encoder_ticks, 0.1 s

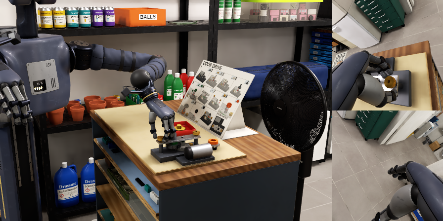R joints 3 114 15 121 97 -62 39, 454 -353 306, 0 0 -100, 100 0 0, 96, tips 15 -12 123, 21 106 124, 4 106 125, -13 107 122, -28 104 102. L joints 73 54 -81 123 45 -77 70, 513 181 94, 0 -1 -100, -100 3 0, 32, tips 15 -23 124, 24 -70 125, 6 -70 126, -9 -40 66, -22 -39 60. Torso joints 662. Base. Camera 1283 -883 590, -55 78 -29, 82 58 0
2080,3341,2216,3420,3151,1343,2491,96,15,-12,123,21,106,124,4,106,125,-13,107,122,-28,104,102,2880,2660,1131,3442,2559,1171,2844,32,15,-23,124,24,-70,125,6,-70,126,-9,-40,66,-22,-39,60,662,0,0,2048

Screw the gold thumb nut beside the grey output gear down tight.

2080,3341,2216,3421,3151,1343,2492,96,15,-12,123,21,106,124,4,106,125,-13,107,122,-28,104,102,2871,2595,1139,3437,2512,1006,3034,18,15,-31,124,23,-64,125,6,-65,126,-10,-40,66,-22,-39,60,662,0,0,2048
